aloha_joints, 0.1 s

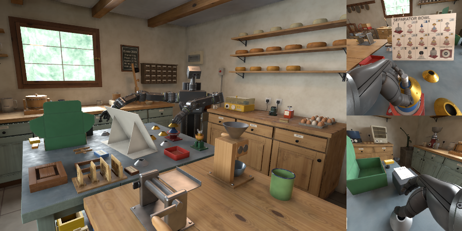R joints 110 72 -121 56 60 -50 110, 552 -730 121, 58 -9 -81, -15 -99 0, 37, tips 13 14 104, 20 64 105, 5 65 106, -9 33 56, -18 33 50. L joints 99 4 -105 66 100 -31 56, 605 -170 126, -19 -56 -81, -95 32 0, 18, tips 13 -18 91, 14 -60 92, 5 -37 56, -8 -35 50, -18 -34 45. Torso joints 603. Base. Camera 2095 -114 491, -98 -4 -20, -4 100 2
[1.721, 0.074, -1.824, 1.149, 1.740, -0.546, 0.970, 0.23, 0.013, -0.018, 0.091, 0.014, -0.060, 0.092, 0.005, -0.037, 0.056, -0.008, -0.035, 0.050, -0.018, -0.034, 0.045, 1.917, 1.262, -2.118, 0.975, 1.052, -0.871, 1.918, 0.46, 0.013, 0.014, 0.104, 0.020, 0.064, 0.105, 0.005, 0.065, 0.106, -0.009, 0.033, 0.056, -0.018, 0.033, 0.050, 0.603, 0.000, 0.000, 0.000]

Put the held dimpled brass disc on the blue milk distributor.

[1.675, 0.069, -1.846, 1.142, 1.702, -0.505, 0.980, 0.18, 0.013, -0.020, 0.090, 0.014, -0.056, 0.090, 0.005, -0.037, 0.056, -0.008, -0.035, 0.050, -0.017, -0.034, 0.045, 1.917, 1.262, -2.118, 0.975, 1.052, -0.871, 1.918, 0.47, 0.013, 0.014, 0.104, 0.020, 0.064, 0.105, 0.005, 0.065, 0.106, -0.009, 0.033, 0.056, -0.018, 0.033, 0.050, 0.603, 0.000, 0.000, 0.000]
